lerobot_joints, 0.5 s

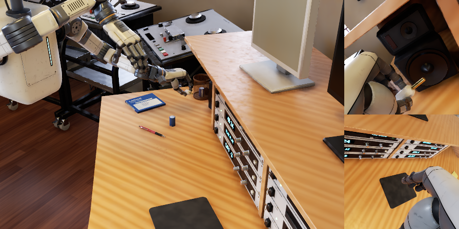R joints 114 7 -84 92 -103 95 -96, 437 74 399, 0 0 -100, 100 0 0, 96, tips 15 -12 123, 21 106 124, 4 106 125, -13 107 122, -28 104 102. L joints -15 46 1 113 -19 -78 87, 394 473 124, 28 37 -89, -38 -80 -46, 5, tips 15 -33 124, 16 -61 125, 7 -45 63, -10 -43 55, -22 -42 51. Torso joints 589. Camera 1234 -877 916, -49 72 -49, 83 55 -2
{"right_j1.pos": 113.9, "right_j2.pos": 6.7, "right_j3.pos": -83.7, "right_j4.pos": 92.0, "right_j5.pos": -102.8, "right_j6.pos": 95.1, "right_j7.pos": -95.9, "right_grip.pos": 100, "right_thumb_x.pos": 14.9, "right_thumb_y.pos": -12.0, "right_thumb_z.pos": 123.1, "right_index_x.pos": 21.1, "right_index_y.pos": 105.6, "right_index_z.pos": 124.2, "right_middle_x.pos": 3.9, "right_middle_y.pos": 106.3, "right_middle_z.pos": 125.3, "right_ring_x.pos": -12.6, "right_ring_y.pos": 106.7, "right_ring_z.pos": 121.6, "right_little_x.pos": -28.2, "right_little_y.pos": 104.3, "right_little_z.pos": 102.2, "left_j1.pos": -14.7, "left_j2.pos": 46.3, "left_j3.pos": 0.9, "left_j4.pos": 112.6, "left_j5.pos": -18.6, "left_j6.pos": -77.7, "left_j7.pos": 87.0, "left_grip.pos": 5, "left_thumb_x.pos": 15.2, "left_thumb_y.pos": -32.8, "left_thumb_z.pos": 123.8, "left_index_x.pos": 15.9, "left_index_y.pos": -60.8, "left_index_z.pos": 124.9, "left_middle_x.pos": 6.9, "left_middle_y.pos": -44.6, "left_middle_z.pos": 63.0, "left_ring_x.pos": -10.1, "left_ring_y.pos": -43.4, "left_ring_z.pos": 55.5, "left_little_x.pos": -21.8, "left_little_y.pos": -41.6, "left_little_z.pos": 50.6, "t1.pos": 588.8}

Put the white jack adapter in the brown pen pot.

{"right_j1.pos": 114.0, "right_j2.pos": 6.7, "right_j3.pos": -83.7, "right_j4.pos": 92.0, "right_j5.pos": -102.8, "right_j6.pos": 95.1, "right_j7.pos": -96.0, "right_grip.pos": 100, "right_thumb_x.pos": 14.9, "right_thumb_y.pos": -12.0, "right_thumb_z.pos": 123.1, "right_index_x.pos": 21.1, "right_index_y.pos": 105.6, "right_index_z.pos": 124.3, "right_middle_x.pos": 3.9, "right_middle_y.pos": 106.3, "right_middle_z.pos": 125.3, "right_ring_x.pos": -12.6, "right_ring_y.pos": 106.7, "right_ring_z.pos": 121.6, "right_little_x.pos": -28.2, "right_little_y.pos": 104.3, "right_little_z.pos": 102.2, "left_j1.pos": -27.7, "left_j2.pos": 46.6, "left_j3.pos": 14.8, "left_j4.pos": 107.0, "left_j5.pos": -25.9, "left_j6.pos": -71.8, "left_j7.pos": 98.9, "left_grip.pos": 0, "left_thumb_x.pos": 16.1, "left_thumb_y.pos": -44.4, "left_thumb_z.pos": 120.0, "left_index_x.pos": 17.1, "left_index_y.pos": -50.0, "left_index_z.pos": 121.2, "left_middle_x.pos": 6.8, "left_middle_y.pos": -44.1, "left_middle_z.pos": 63.6, "left_ring_x.pos": -10.2, "left_ring_y.pos": -43.7, "left_ring_z.pos": 55.2, "left_little_x.pos": -21.4, "left_little_y.pos": -41.6, "left_little_z.pos": 50.6, "t1.pos": 588.2}
